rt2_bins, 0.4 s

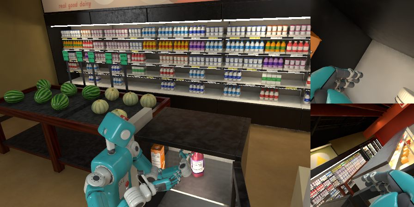R 387 -107 464, -7 99 8, 99 6 9, 63, tips 10 -8 81, 14 69 82, 3 70 83, -8 70 80, -19 69 68. L 283 409 209, 28 96 -1, 95 -28 -10, 63, tips 10 5 81, 14 -69 82, 3 -70 83, -8 -70 80, -19 -69 68. Camera 685 -762 1030, -43 82 -37, 90 44 -6

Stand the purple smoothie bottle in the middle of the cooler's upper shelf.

0 128 127 128 128 128 128 0 128 128 128 128 128 128 128 128 128 128 128 128 128 128 128 125 68 128 128 126 104 0 128 130 128 128 128 128 128 128 128 128 128 128 128 128 128
